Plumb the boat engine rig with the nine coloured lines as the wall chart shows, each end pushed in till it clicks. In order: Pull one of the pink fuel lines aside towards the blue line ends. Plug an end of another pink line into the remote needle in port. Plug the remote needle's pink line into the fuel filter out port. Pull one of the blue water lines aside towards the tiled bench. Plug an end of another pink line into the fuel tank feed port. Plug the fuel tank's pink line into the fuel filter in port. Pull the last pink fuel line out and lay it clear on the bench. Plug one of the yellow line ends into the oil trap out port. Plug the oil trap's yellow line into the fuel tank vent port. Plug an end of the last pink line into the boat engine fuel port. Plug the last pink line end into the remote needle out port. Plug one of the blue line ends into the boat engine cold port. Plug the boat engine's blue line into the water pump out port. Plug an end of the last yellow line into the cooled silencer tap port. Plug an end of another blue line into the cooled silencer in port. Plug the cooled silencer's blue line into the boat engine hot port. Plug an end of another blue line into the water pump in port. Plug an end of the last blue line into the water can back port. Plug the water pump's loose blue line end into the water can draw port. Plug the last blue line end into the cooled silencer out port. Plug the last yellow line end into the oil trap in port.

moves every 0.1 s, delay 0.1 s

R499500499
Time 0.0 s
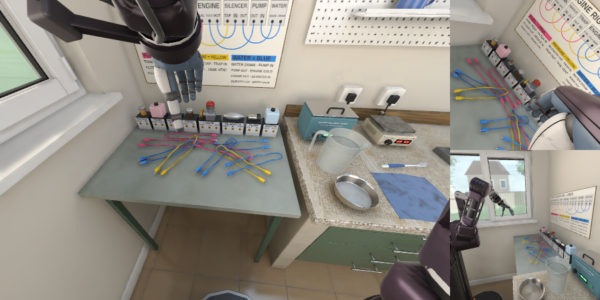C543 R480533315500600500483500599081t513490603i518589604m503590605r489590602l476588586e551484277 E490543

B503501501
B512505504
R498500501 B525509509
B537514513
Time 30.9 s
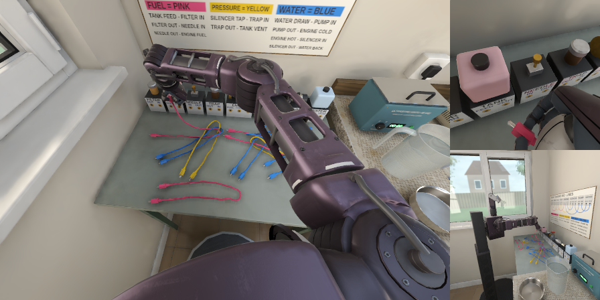C556 R450602375440580509573550547002t515529590i515549591m505538552r491536546l481535543e518552326 E482556

R516535503495530509500e503494501
R515534503497528509500t502512494i502490494e504505501
R514538501497526509500t502514493i503488493
R513535501498524509500t501510495i502491495
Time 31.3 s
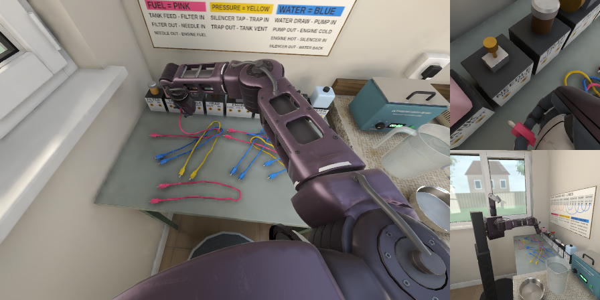C556 R456616377438573528578561514002t516529590i515549591m505538552r491536546l481535543e520553327 E482556

R508523500499517506500
R503509499
hold
hold
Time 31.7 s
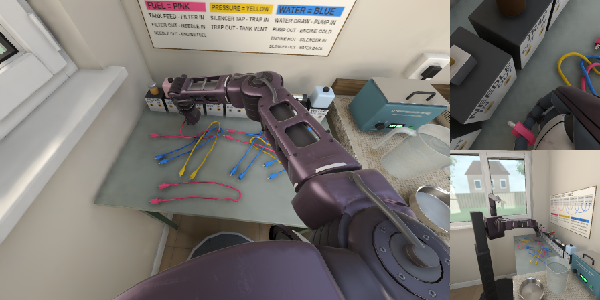C556 R458622377439570537576565501002t516529590i516549591m505538552r491536546l481535543e521557326 E482556

R499499499
R500500504
R501501512499499500500
R501502517
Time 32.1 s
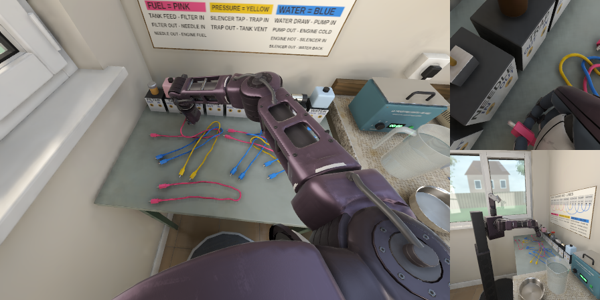C556 R459623379439570536576565501002t516529590i516549591m505538552r491536546l481535543e519558326 E482556

R501501516499499500500
R501499511t502513493i502489493
R502499507500500500500t501512494i501490494
R501498505500501500500t501510495
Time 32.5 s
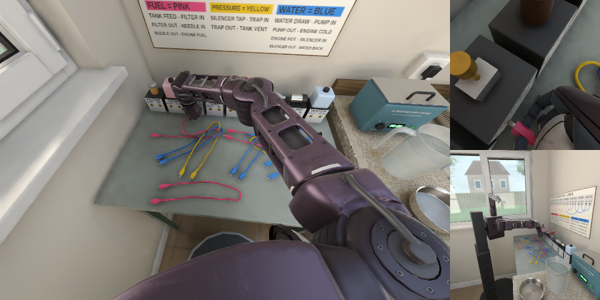C556 R459624385439571535576565501002t515530590i518550591m505538552r491536546l481535543e516560325 E482556

R500497506499502500500t502512494i499488493
R500498506499503500500t504514492i503487493
R500498507499503500500t504517490i502485490
R500496508t504518489i501482488
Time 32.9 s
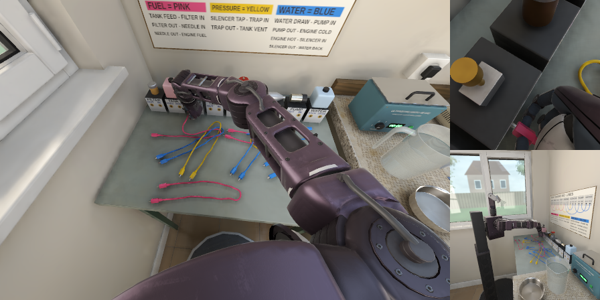C556 R459623386439571535576565498001t515530590i517550591m505538552r491536546l481535543e513561324 E482556

R501498509t504520487i504482487
R501498509503503500500i505481487
R502498507509507500500t504520487
R502498506511508500500t504519488
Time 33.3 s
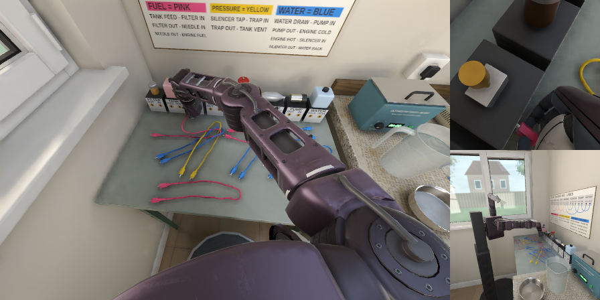C556 R459623388441571538576565496000t513531589i515550591m505538552r491536546l481535543e510562324 E482556

R502498505507505500500
R501498505503502500500
hold
hold
